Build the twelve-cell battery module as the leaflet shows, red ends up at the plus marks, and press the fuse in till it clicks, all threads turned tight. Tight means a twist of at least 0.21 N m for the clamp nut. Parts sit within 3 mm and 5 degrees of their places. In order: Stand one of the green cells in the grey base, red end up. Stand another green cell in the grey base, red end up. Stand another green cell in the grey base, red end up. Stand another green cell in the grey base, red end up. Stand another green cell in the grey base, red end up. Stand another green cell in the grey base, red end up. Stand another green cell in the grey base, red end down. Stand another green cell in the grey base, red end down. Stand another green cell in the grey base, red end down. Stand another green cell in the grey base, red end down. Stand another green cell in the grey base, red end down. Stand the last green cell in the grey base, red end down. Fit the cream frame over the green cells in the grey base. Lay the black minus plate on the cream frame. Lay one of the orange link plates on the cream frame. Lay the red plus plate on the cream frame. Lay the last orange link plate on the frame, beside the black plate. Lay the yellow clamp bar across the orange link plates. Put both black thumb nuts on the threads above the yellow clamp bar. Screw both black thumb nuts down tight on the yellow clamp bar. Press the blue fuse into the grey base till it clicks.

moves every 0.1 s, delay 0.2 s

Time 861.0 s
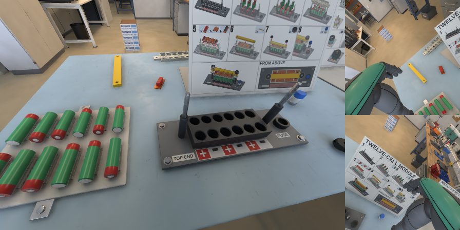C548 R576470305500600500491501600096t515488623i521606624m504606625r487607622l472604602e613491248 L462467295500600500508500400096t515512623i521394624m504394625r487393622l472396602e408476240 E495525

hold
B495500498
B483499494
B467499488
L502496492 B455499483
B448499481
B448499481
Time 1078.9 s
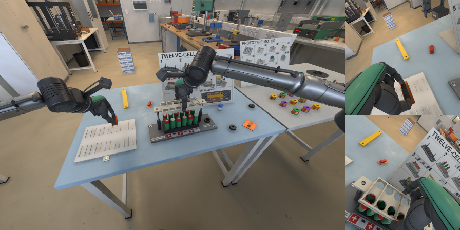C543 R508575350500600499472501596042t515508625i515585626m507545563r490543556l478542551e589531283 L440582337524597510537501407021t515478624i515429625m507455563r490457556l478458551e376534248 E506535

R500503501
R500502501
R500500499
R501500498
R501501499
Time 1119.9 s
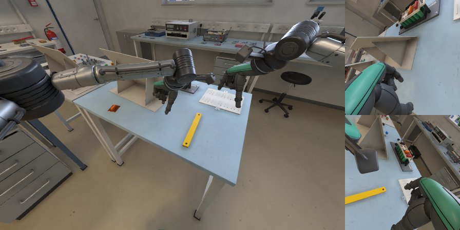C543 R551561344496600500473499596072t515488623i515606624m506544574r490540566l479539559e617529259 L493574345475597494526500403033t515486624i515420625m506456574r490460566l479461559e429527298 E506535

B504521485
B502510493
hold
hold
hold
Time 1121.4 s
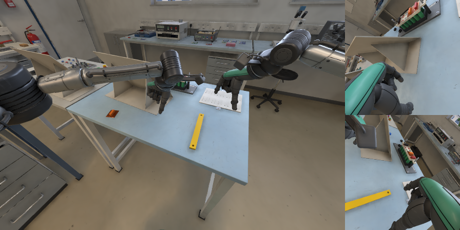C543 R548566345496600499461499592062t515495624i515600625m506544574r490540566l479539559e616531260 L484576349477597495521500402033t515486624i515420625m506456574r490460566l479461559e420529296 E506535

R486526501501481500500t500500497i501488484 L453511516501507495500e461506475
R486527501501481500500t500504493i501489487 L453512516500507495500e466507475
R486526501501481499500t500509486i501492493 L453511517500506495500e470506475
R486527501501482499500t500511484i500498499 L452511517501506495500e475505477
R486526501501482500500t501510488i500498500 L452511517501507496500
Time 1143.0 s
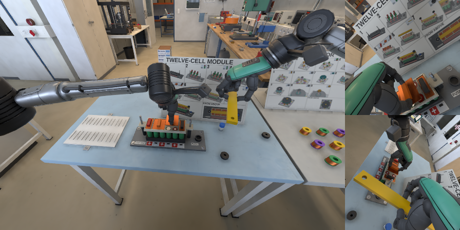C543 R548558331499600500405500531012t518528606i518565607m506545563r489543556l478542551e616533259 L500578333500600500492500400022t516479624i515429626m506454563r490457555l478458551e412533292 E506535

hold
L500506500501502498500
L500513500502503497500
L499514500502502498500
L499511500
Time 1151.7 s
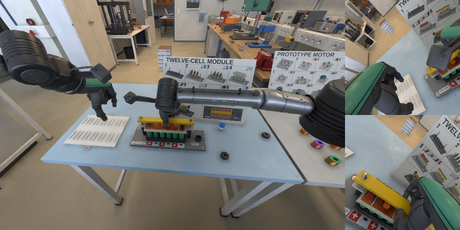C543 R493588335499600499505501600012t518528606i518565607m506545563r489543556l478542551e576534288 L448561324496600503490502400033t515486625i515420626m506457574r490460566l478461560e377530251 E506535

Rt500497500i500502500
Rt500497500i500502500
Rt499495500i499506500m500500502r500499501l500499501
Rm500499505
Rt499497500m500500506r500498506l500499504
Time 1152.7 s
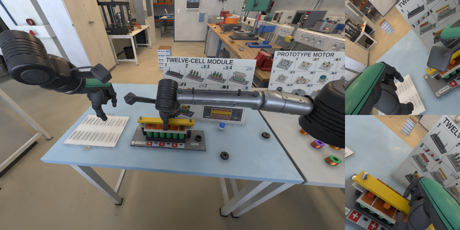C543 R493588335498600499505501600022t517521607i517573607m506544572r490541563l478540556e576534288 L448561324496600503490502400033t515486625i515420626m506457574r490460566l478461560e377530251 E506535

Rr500500501
R500498499
R500492499
R500485500
R500483500
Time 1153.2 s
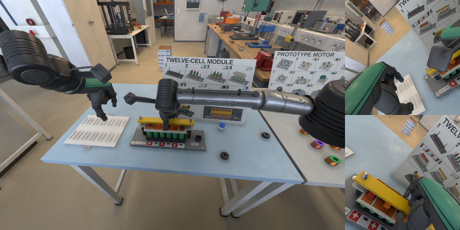C543 R493587335498600499505501600022t517521607i517573608m506543574r490541566l479539559e576534288 L448561324496600503490502400033t515486625i515420626m506457574r490460566l478461560e377530251 E506535

R500484500
R500490500
hold
hold
hold
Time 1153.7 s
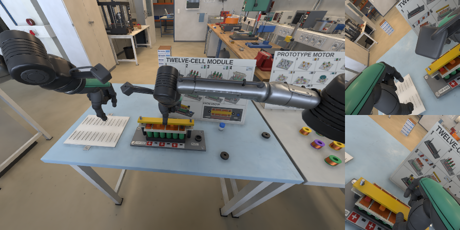C543 R493580335498600499505501600022t517521607i517573608m506543574r490541566l479539559e576531288 L448561324496600503490502400033t515486625i515420626m506457574r490460566l478461560e377530251 E506535

hold
Lt500501500i500499500m500500501
Lt500506501i501492501m499499512
Lt500515501i504483501m498487534
Lt500521499i505481499m499456547
Lt500519497i506483497m501442537
Li505491498m502452516
Lm502474502
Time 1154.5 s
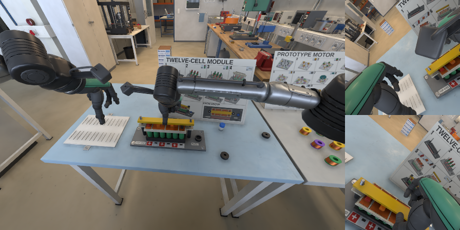C543 R493580335498600499505501600022t517521607i517573608m506543574r490541566l479539559e576531288 L448561324496600503490502400072t515504625i520402626m504431618r490460566l478461560e377530251 E506535

hold
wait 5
Ri500501501
Rt501496506i500506508m499500508
Rt501487515i501518516m498508528
Rt502475516i504527515m499534546
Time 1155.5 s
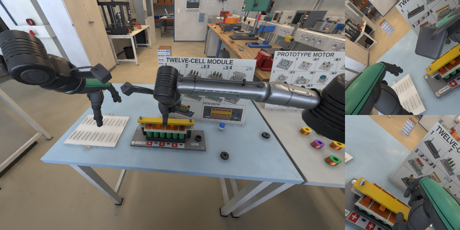C543 R493580335498600499505501600023t517521607i516573608m506543574r490541566l479539559e576531288 L448561324496600503490502400096t515512623i524394624m507393626r490460566l478461560e377530251 E506535

Rt499472509i505524507m500557540
Rt499480502i506513501m500547522
Rt497491500i504505500m502529504
Rt498497500m501514500
hold
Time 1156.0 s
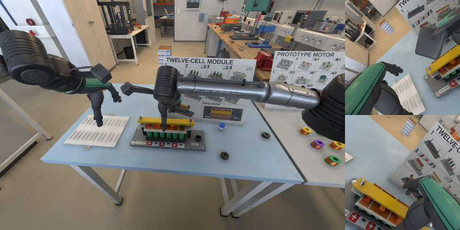C543 R493581335498600499505501600096t517489623i522605624m505596626r490541566l479539559e576531288 L448561324496600503490502400096t515512623i524394624m507393626r490460566l478461560e377530251 E506535

hold
hold
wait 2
R509498500500497499500t500505501i500499500m500499500 L511501498500503500500t500496502i500503501m500501500
R520496500500492499500t500511502i500494501m500493500e523495492 L524504496500507500500t500487502i500510501m500507500
R532494500500487500500t500515501i500489500m500488500e538495485 L537506494499511500500t500483502i500515501m500512500
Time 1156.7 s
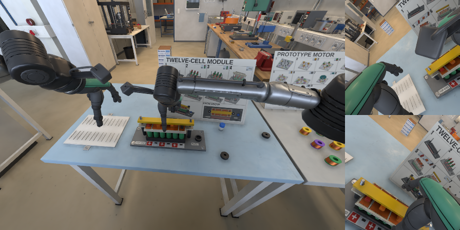C543 R493580335498600499505501600096t515488623i523604625m506607625r490541566l479539559e576531288 L448561324496600503490502400096t515512623i524394624m507393626r490460566l478461560e377530251 E506535

R540494500500484500500t500513500m500488500e545499479 L545508493499513500500t500487500i500513500m500511499
R544494500500483500500t500510499m500488500e545501475 L549510492500514499500t500491500i500511500m500511500
R543495500500483500500t500510500i501495499m500488500e544501471 L550512492500515499500t500490500i500512500m500512500
R543496500500482499500t500513500i500489500m500488500 L549513492499515500500t500487500i500512500m500512500
R543498500500482499500t500507500i500488500m500488500 L549512492500515500500i500506500m500512500e524501532
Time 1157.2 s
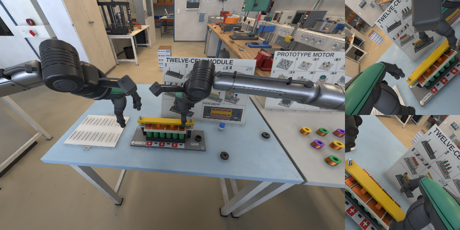C543 R510578335500600499481501598071t515506624i523592625m506592625r490541566l479539559e595530279 L468565321497600503471502404070t515494625i524412625m506407625r490460566l478461560e383530264 E506535

R544501500499482500500i500488500m500495500 L549515491500514499500t500497500i500505500m500506500e527502530
R544502500499482500500t500502500i500495500m500495500 L548515492500514499500t500498500m500505500e528504528
R544502500500483499500i500496500m500497500 L548515492499514499500t500500499i500501500m500501500e531505527
R544504500500483499500t499500500i500499500m500499500 L548515493500514499500t501494499i500503499m500504499r500500499l501500499
R544504500500482499500t500505499i500496499m500497499r500500499l500500499 L548515493500515499500t500499500i500501500m500501500r500500501l501500500
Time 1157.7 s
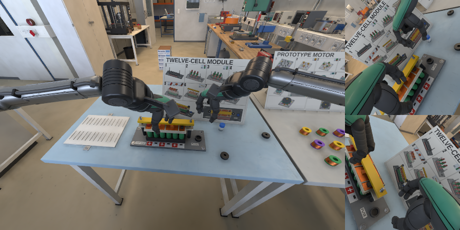C542 R534578336500600498450502586047t515516624i524577625m506578626r490541566l479539559e614532263 L495573317498600502446500416045t515483625i524424625m506422625r490460566l478461560e397531282 E506535

R544504500500482500500t500501500i500499500m500499500r500499500l500500501 L548516492500515499500t500495500i500504500m500503500r500500499l500500499
R544505500500482500500t500506499i500497499m500496499r500500499l500500499 L548517492500514499500t500502500i500499500m500501500r500500501l500500501e538508518
R544505500500482499500t500499500i500501500m501500500r500500501l501500501 L547518493500514499500t500502500i500499500m500501500e539507515
R543506501500482499500m500501500 L547519493500514499500
R544507501500482499500i500502501 L546521493500514499500
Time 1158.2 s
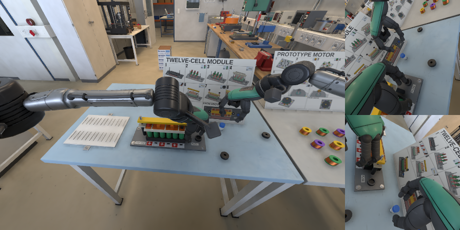C543 R558580336501600499425501566040t515520624i524574625m506574625r490540565l478539559e622535251 L522582313499600501425500434038t515479624i524427625m506425625r490460566l479461559e417535295 E506535

R544509500500482499500 L544521494500513500500l500500499
R544511500500482499500 L540521495500512500500
R543513500500482499500 L527520496500508499500
R543515500499482500500e494503512 L514518498500504499500e511507500
R542515501499482500500e491503516 L504511500
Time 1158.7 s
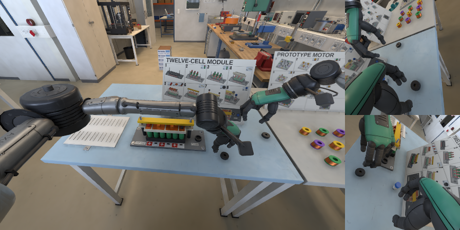C542 R582584336502600500407502537042t515519624i524575626m506575625r490540566l479539560e622538249 L546593309498600501411499455041t515481624i524425625m506425625r490460566l479461560e439542300 E506535

R538515501500484499500e490504517
R526517500500489499500e492505513 L499500501
R514518500500494499500e494506508
R506512500500497499500e497503504
hold
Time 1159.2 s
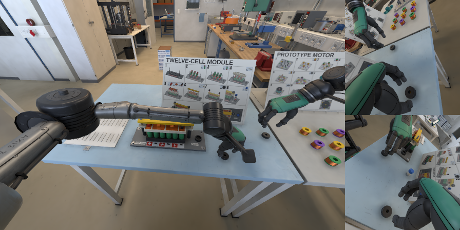C542 R602593337501600500400501509042t515519624i524575626m506575625r490540566l479539560e618540256 L550598309499600501409499458041t515481624i524425625m506425625r490460566l479461559e442543300 E506535

hold
hold
R500508498 L501509501499501499500
R499516496500500501500 L501518503
R499519496 L501519503
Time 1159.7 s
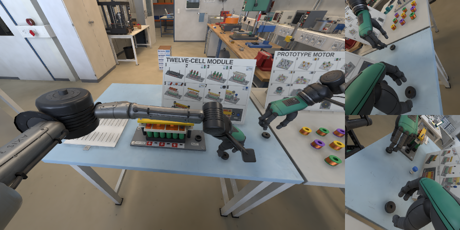C543 R604596337502600500400502506042t515519624i524575626m506575625r490540566l479539560e618541257 L550598309499600501409500458041t515481624i524425625m506425625r490460566l479461559e442543300 E506535

R499517498500501501500 L501515501
R500515499 L500509500
R500512499500500500500
R500506499
hold
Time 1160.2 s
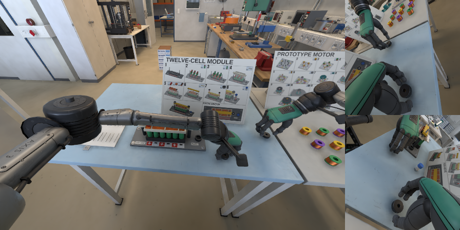C543 R604605335500600500400500507042t515519624i524575626m506575625r490540566l479539560e617544256 L550606310500600500409500459041t515481624i524425625m506425625r490460566l479461559e443548299 E506535

R500500500
Rt500502500i500497499m500498500 Lt500497500i500502500m500502500
Rt500505500i500494499m500495500 Lt500495500i500505500m500505500
Ri500495500
Rt500504500m500495500 Lt500496500i500505500m500505500
Rt500503500i500497500m500496500 Lt500496500i500505500m500505500
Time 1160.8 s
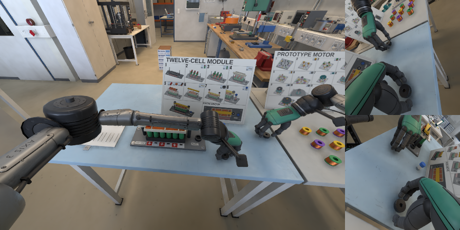C543 R604607335501600500400501507037t515520624i524572625m506573625r490540566l479539560e617545256 L550606309500600500409500459037t515479624i524427625m506427625r490460566l479461559e443548299 E506535

Rt500503500i500495500m500496500 Li500505500m500505500
Rt500503500m500495500 Lt500496500i500505500m500505500
Rt500503500i500496500m500496500 Lt500496500i500505500m500505500
Rt500498500i500495500m500495500 Lt500499500i500501500m500501500
Rt500501500i500499500m500499500 Lt500493498i499502499m500502499r500500499
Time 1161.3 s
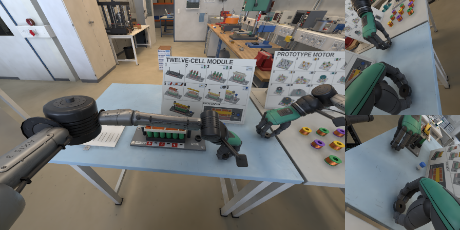C543 R604607335501600500400501507026t515525624i524566625m506566625r490540566l479539560e617545256 L550606310500600500409500459025t515475624i524434625m506435625r490460566l479461559e443548299 E506535

Rt500508499i500498499m500498499r500500498l500500499 Lt501488497i499504499m500504498r500500497l501500497
Rt501515497i499497499m500497498r500500497l500500497 Lt501485496i499506498m500506497
Rt501515496i499495498m500495497l501500497 Li499507498r500500497
Rt501514496i499492498m500492497r500500497 Li499508497m499508497r500500497l501499497
Rr500500497l501501497 Lt501486497i499508498r500500497
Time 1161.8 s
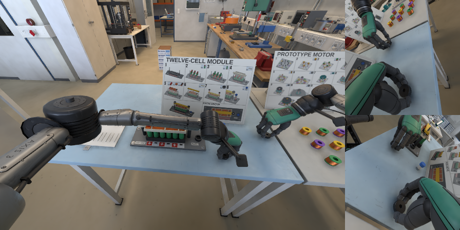C543 R604606335501600500400501507023t515527624i524564625m506565625r490540565l479539559e617545256 L550606310500600500409500459023t515473624i524435626m507435625r490460564l479461557e443548299 E506535

Li499507498r500500497
Rr500500497l500500498 Lm500507498r500500497l500500498
R499498500r500501497l500500498 L499498499
R497489500 L497489499500499499500t501485496r500499497l500500498
R493479499r500501497l500501498 L493479500500498499500
